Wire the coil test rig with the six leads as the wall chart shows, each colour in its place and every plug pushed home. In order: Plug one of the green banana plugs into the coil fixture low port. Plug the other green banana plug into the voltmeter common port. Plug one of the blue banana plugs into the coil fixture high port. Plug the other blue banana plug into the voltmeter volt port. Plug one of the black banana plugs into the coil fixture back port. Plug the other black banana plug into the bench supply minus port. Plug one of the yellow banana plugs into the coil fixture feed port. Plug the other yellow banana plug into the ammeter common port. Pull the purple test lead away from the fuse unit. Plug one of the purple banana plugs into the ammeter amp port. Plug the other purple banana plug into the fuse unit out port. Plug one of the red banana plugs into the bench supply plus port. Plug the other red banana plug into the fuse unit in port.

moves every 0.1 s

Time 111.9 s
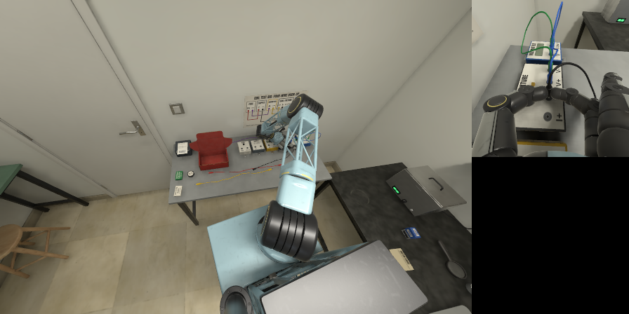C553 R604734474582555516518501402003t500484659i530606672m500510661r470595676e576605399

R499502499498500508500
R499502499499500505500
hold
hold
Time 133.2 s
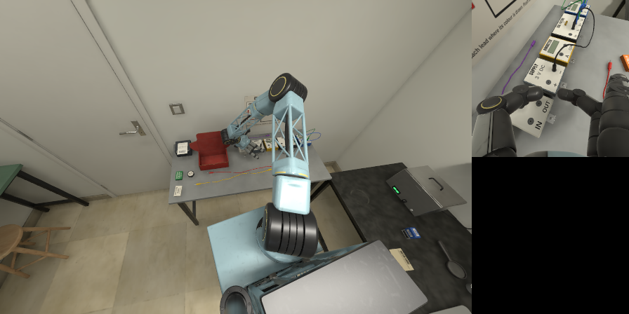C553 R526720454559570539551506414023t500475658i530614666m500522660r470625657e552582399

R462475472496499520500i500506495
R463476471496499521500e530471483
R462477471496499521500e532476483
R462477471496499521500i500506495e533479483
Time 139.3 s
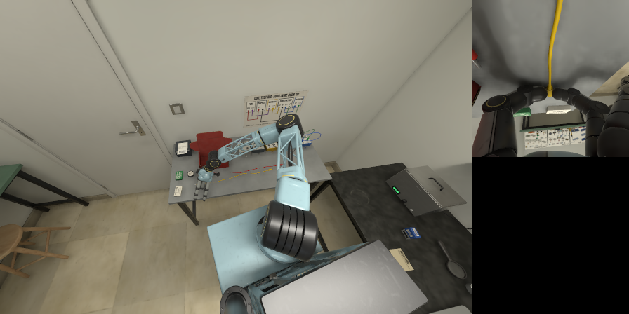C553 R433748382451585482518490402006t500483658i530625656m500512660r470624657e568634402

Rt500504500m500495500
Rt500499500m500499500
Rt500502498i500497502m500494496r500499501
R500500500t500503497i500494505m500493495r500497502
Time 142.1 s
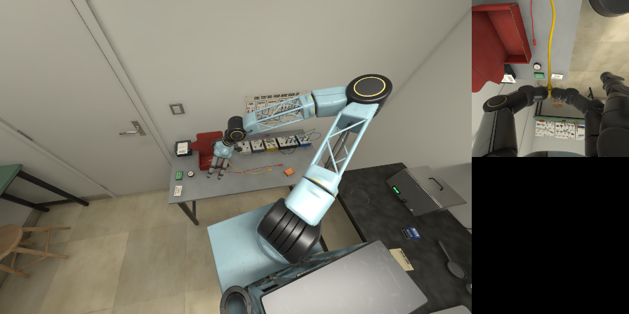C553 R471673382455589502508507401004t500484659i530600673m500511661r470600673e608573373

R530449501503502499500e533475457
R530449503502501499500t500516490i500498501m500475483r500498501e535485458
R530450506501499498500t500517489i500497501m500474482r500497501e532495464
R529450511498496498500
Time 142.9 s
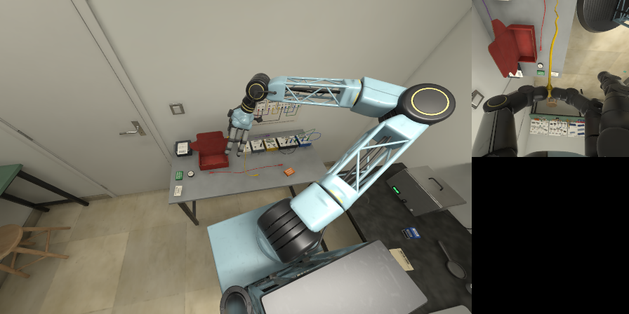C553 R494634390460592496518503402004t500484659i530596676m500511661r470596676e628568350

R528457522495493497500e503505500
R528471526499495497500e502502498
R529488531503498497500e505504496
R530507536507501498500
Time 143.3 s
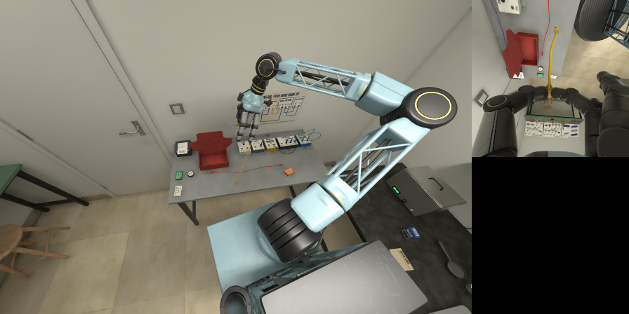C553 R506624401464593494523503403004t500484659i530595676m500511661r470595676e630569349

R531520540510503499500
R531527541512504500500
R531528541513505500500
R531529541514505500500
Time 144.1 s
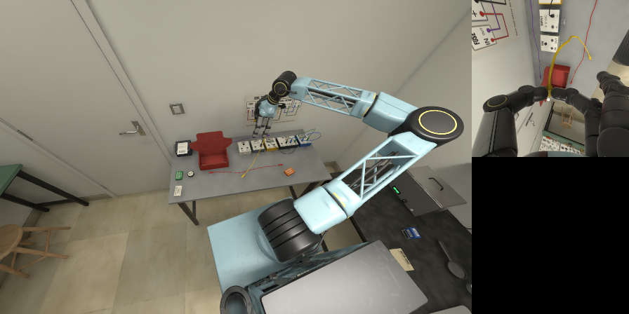C553 R530646433470592527514532406004t500484659i530595676m500511661r470595676e640580341

R528536522506506485500
R527538518504506482500
R528539516503507480500e478479519
R528539516503507479500e475482525
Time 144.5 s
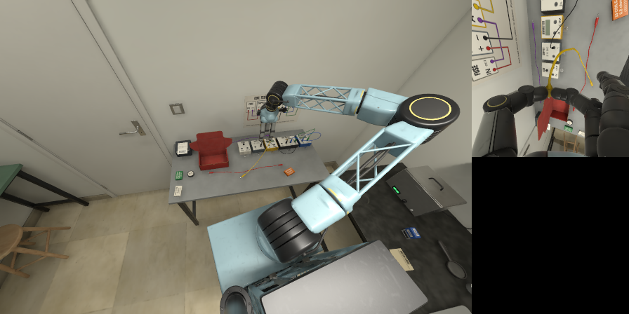C553 R542662440495594533514533407004t500484659i530595676m500511661r470595676e634573346

R527540516503507479500e473487528
R527540515503506479500e472492531
R527540515503506479500e471499534
R527540516503506479500e470504536
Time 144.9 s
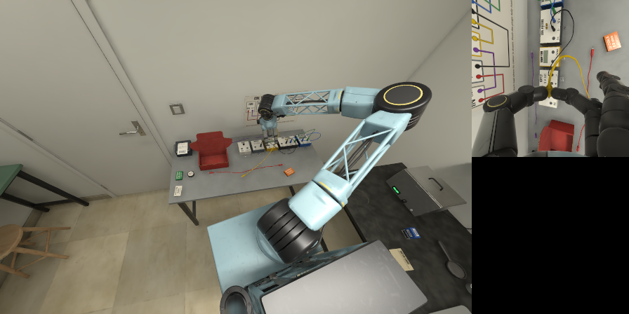C553 R554678447523590536516533407004t500484659i530595676m500511661r470595676e624570357

R527541516503506479500e469511538
R527541516503506479500e469517539
R527540515503507479500e469522540
R527541515503507479500e468528540
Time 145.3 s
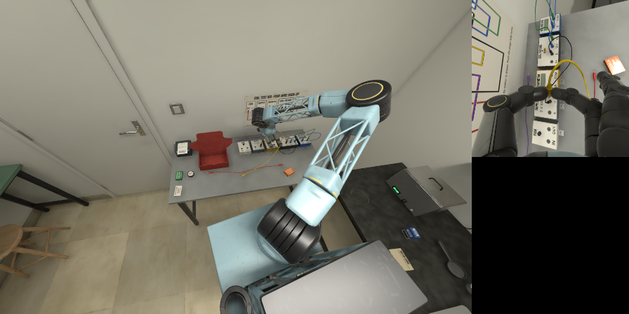C553 R565694453550579536516532407004t500484659i530595676m500511661r470595676e612576371

R526541516503506479500e468532538
R527542515503506479500
R527541516502506480500
R526539516500505481500
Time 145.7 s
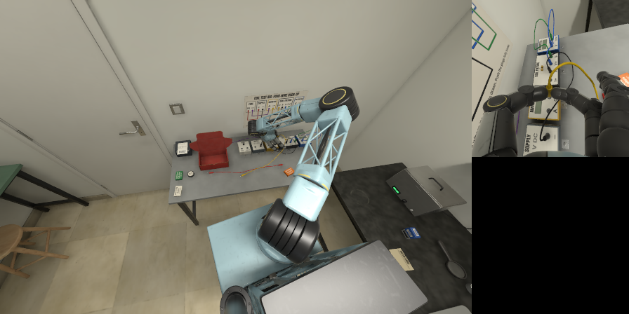C553 R577709460572562533517531406004t500484659i530595676m500511661r470595676e600590385

R526535517497503484500
R525528518492502488500
R525521519487501493500e488525511
R524517519484500495500e493522507
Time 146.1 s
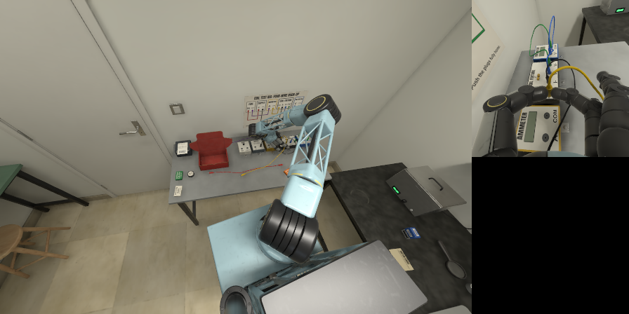C553 R588720467581554523518515403004t500484659i530595676m500511661r470595676e592602393

R522514518485500497500e493518506
R516511514488500498500t500518488m500472480
R510506510492500499500
hold
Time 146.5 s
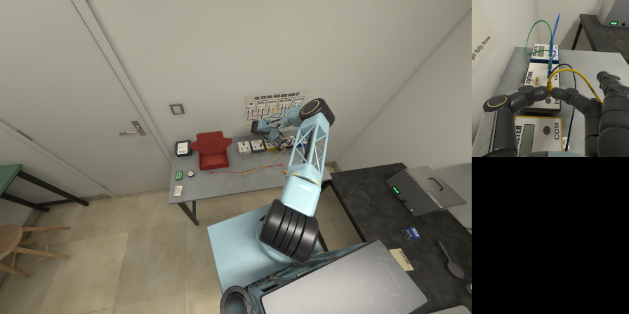C553 R594724472582555515518500402003t500484659i530595676m500511661r470595676e589608395

Rt500516490i500498501m500475483r500498501
Rt500513492i500495502m500480487r500495502
Rt500510494m500485491
Ri500499500r500499500
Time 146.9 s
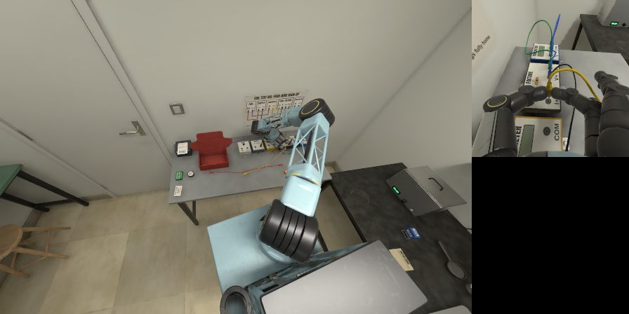C553 R593724472582555515518500402003t500484659i530591678m500511661r470591678e589609395

Ri500502499r500502499
R500500500
R500503500
R500506500501500500500
R501511500502501501500
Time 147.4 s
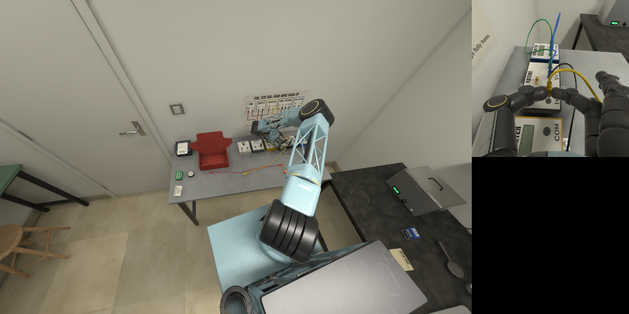C553 R594725472582555515518500402004t500484659i530593677m500511661r470593677e588609395

R501514500502501501500
R502516499502501501500
R501515499501501501500
R502511500
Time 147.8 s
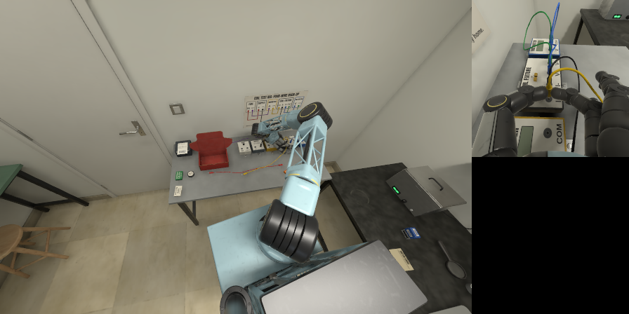C553 R594731472582555515516503401004t500484659i530593677m500511661r470593677e588614395

R502508501
R501506500
R499505500
R498504500500500501500
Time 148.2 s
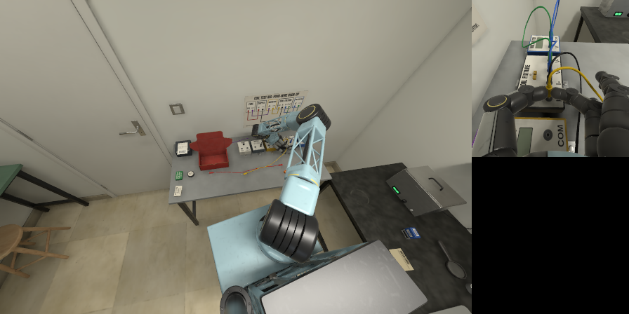C553 R595733472582556515516503401004t500484659i530593677m500511661r470593677e588616396

R497504499500500502500t500511494i500502499m500483490r500502499
R497504499500500505500t500513492m500480487
R498503499499500508500t500515491m500478486
R499502500498500509500t500517489m500476483
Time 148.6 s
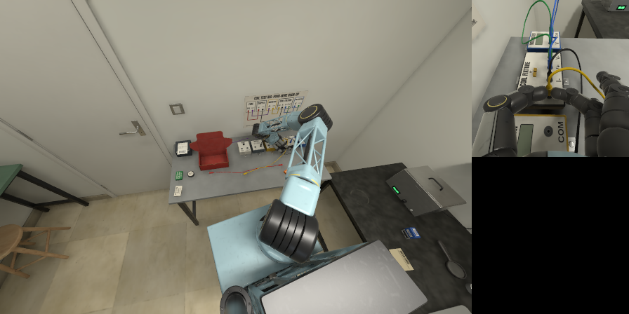C553 R594734472578560515516504401003t500484659i530594676m500511661r470594676e590615395

R501501500498500508500t500518488m500473481
R500501500499500506500t500519488m500472480
hold
Rt500517489i500499500m500474482r500499501
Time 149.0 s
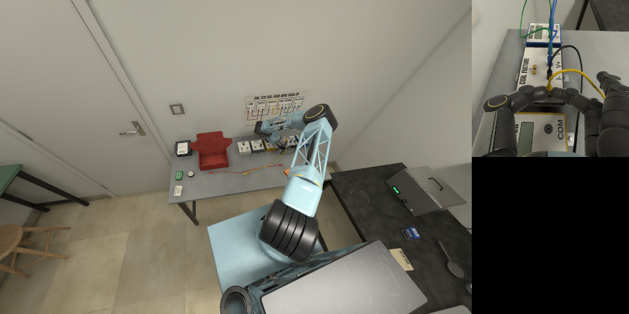C553 R594734472573567514515503401003t500484659i530594676m500511661r470595676e594613393

Rt500519488m500472480
Rt500519487
Ri500501500
Rr500501500
R500502499
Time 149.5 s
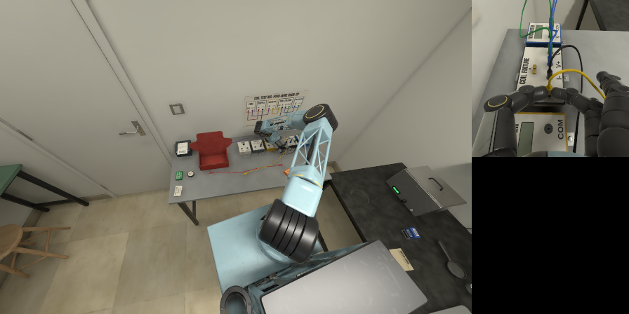C553 R594735472573567514515503401003t500484659i530595676m500511661r470594677e594613393

hold
R500503499
R500505500
R500506500
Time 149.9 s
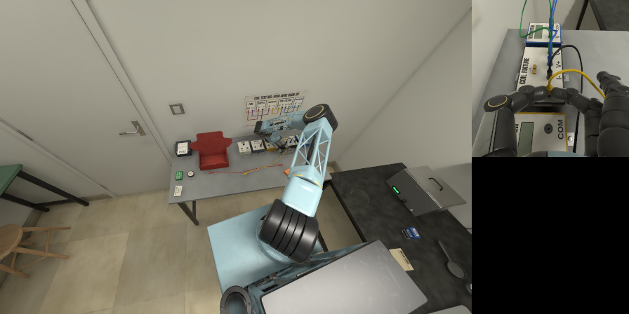C553 R594735472573567514515504401003t500484659i530595676m500511661r470595677e594614393

R500508499
R501509499
R501511499
R501511500
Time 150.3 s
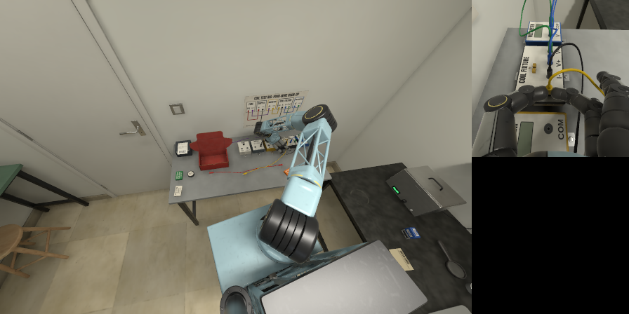C553 R593736472573567514516504401003t500484659i530595676m500511661r470595677e594615393

R501512499e500511501
R501510500e501509500
Re501508500
hold
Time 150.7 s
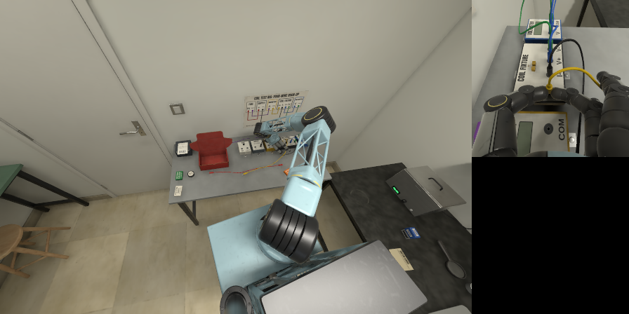C553 R593738473573567514515504401003t500484659i530595676m500511661r470595677e594617394

hold
hold
R502506499t500516490m500475484
R502505499t500507496m500489494
R502503500t500499500m500499500
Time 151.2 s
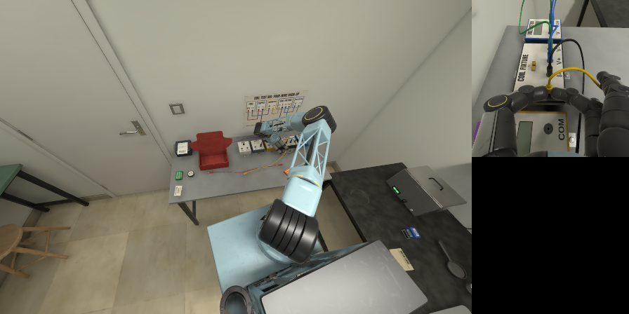C553 R593737472573567514516504401003t500484659i530595676m500511661r470595677e594616393

R502502500m500501500
Rt500499500
R501500500t500498500m500502500
R498497499t500497500m500503500
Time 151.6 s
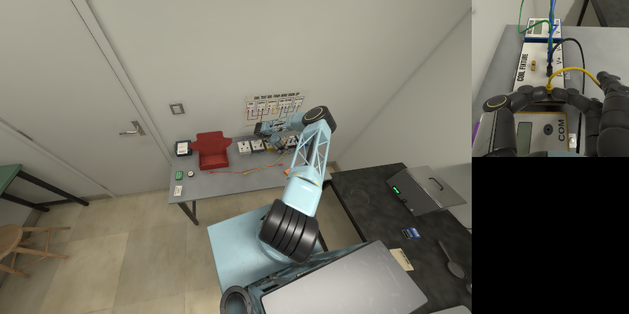C553 R593738472573567514516503401006t500482659i530595676m500512661r470595677e594616393

R494495499t500493500i500507497m500507500r500507496
R488490499t500491499i500518490m500509499r500517491
R483485499t500494499i500520488m500508499r500521487
R481474500t500498499i500518488r500520486
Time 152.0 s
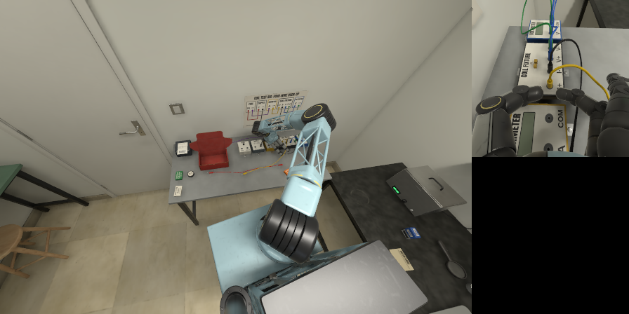C553 R588733471573567514516503401022t500475658i530612667m500521660r470613667e593614393

R480466499i500513490m500502500
R480464492501497502500t500501500i500510493r500511491
R479471480501493504500i500506495r500508494e515469488
R480483465501488506500r500507493
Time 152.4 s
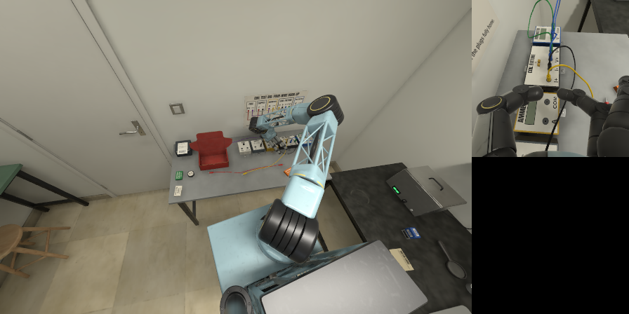C553 R580720467570569520522505403023t500476658i530623658m500522660r470622660e594602391

R480494454501484507500i500501499r500503497
R480501448501482508500i500501499
R479502447501483510500e531479474
R477502449498485512500e532484473
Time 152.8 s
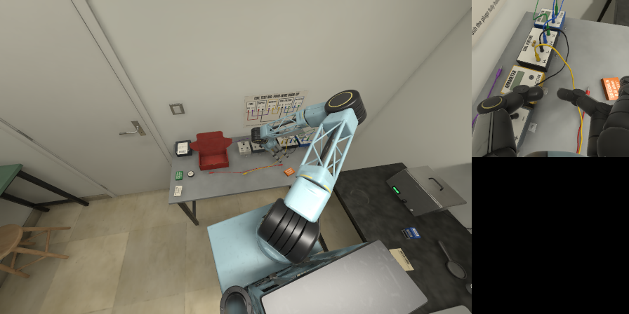C553 R571720446555575536544511411022t500476658i530624657m500522660r470624657e606591382

R475500452496487513500e531488473
R472498456493490515500
R470497459490492516500
R469497461489493517500
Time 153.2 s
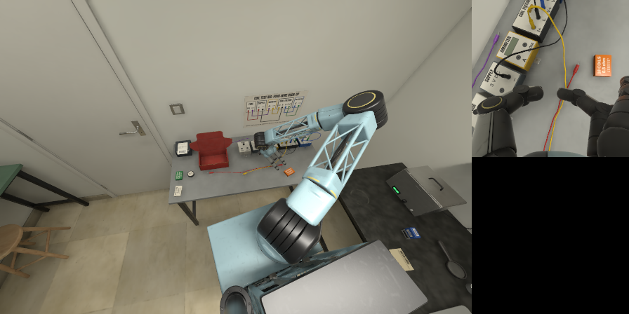C553 R559719429534588534554512416022t500476658i530624657m500522660r470624657e616586373

R469497462488493518500e523493475
R470498465488494518500e522498477
R471499469488495517500e521502480
R471504478486498516500e515509489
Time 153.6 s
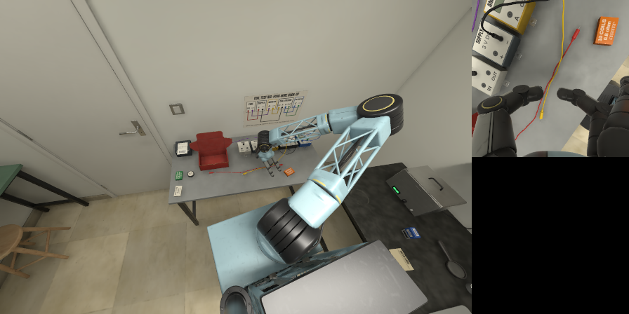C553 R547719414511597522557511419022t500476658i530624657m500522660r470624657e624584364

R473507486485500516500
R475509493484501515500
R475510495484502515500
R474510495484502515500e511536501
